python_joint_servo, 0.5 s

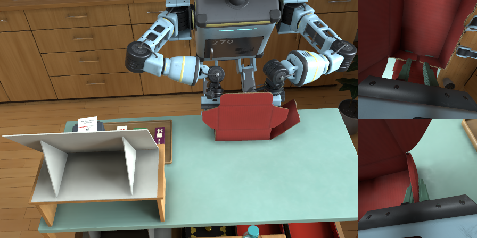R joints 127 33 -108 123 46 -80 102, 528 -119 28, 62 -3 -78, -5 -100 -1, 9. L joints 117 27 -79 98 83 -98 -23, 526 96 74, 6 0 -100, -100 6 -6, 31. Torso joints 326. Base. Camera 1599 -211 1184, -70 -3 -72, 1 100 -6
right.servo_j([2.221, 0.571, -1.889, 2.144, 0.803, -1.392, 1.785])
right.gripper.move(0.009)
left.servo_j([2.045, 0.463, -1.385, 1.712, 1.456, -1.703, -0.400])
left.gripper.move(0.031)
torso.move(0.326)
base.move(0.000, 0.000, 0.000)

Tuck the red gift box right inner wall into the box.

right.servo_j([2.238, 0.560, -1.900, 2.152, 0.797, -1.408, 1.808])
right.gripper.move(0.024)
left.servo_j([2.037, 0.464, -1.392, 1.712, 1.454, -1.700, -0.402])
left.gripper.move(0.033)
